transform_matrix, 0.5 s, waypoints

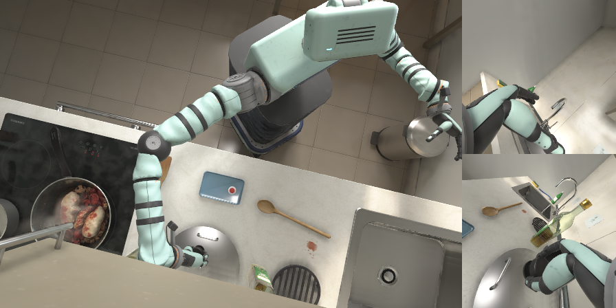R 401 -610 146, 0 1 -100, 86 50 0, 23, tips 13 21 104, 18 56 105, 3 56 105. L 510 209 216, 43 -89 16, -89 -44 -7, 81, tips 13 10 103, 18 -89 104, 3 -89 105. Base. Camera 263 -399 1046, -8 5 -100, 51 86 0
right matrix: -0.505 0.863 -0.005 0.401 0.863 0.505 0.006 -0.610 0.008 -0.001 -1.000 0.146; gripper: 0.023; thumb: 0.013 0.021 0.104; index: 0.018 0.056 0.105; middle: 0.003 0.056 0.105
left matrix: -0.137 -0.893 0.429 0.510 0.117 -0.445 -0.888 0.209 0.984 -0.071 0.165 0.216; gripper: 0.081; thumb: 0.013 0.010 0.103; index: 0.018 -0.089 0.104; middle: 0.003 -0.089 0.105
base: 0.000 0.000 0.000

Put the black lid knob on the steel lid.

right matrix: -0.469 0.883 0.000 0.422 0.883 0.469 -0.005 -0.628 -0.004 -0.003 -1.000 0.151; gripper: 0.008; thumb: 0.014 0.031 0.102; index: 0.017 0.049 0.104; middle: 0.004 0.053 0.104
left matrix: -0.137 -0.893 0.429 0.511 0.117 -0.444 -0.888 0.209 0.984 -0.072 0.166 0.216
